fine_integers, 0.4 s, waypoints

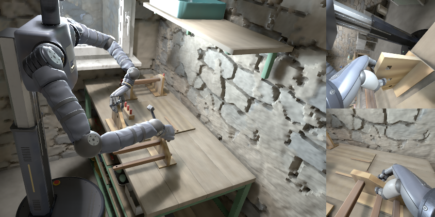R 555 -89 118, -18 52 -84, 94 34 0, 13, tips 16 32 124, 24 59 126, 7 60 125, -10 43 56, -22 42 51. L 330 111 134, 16 -47 -87, 95 32 0, 13, tips 16 -32 124, 23 -61 125, 6 -60 126, -10 -41 58, -21 -41 52. Base. Camera 368 -1132 907, 14 85 -51, 99 -10 12
55512,-8891,11808,-15157,-21505,-4586,1312,1589,3170,12429,2401,5937,12619,662,6028,12522,-979,4283,5604,-2173,4167,5065,33014,11105,13440,15658,21869,-4231,1330,1615,-3185,12433,2345,-6053,12525,619,-5977,12565,-955,-4064,5752,-2142,-4086,5239,0,0,0

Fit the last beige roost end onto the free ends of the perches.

55494,-8940,11607,-15168,-21520,-4568,51,1634,4580,11997,2141,4856,12213,587,5536,12339,-996,4264,5596,-2100,4087,5112,33056,11213,17959,15652,21875,-4232,0,1515,-4583,12034,2237,-5455,12346,546,-5242,12245,-1056,-4154,5679,-2139,-4177,5058,2,1,0
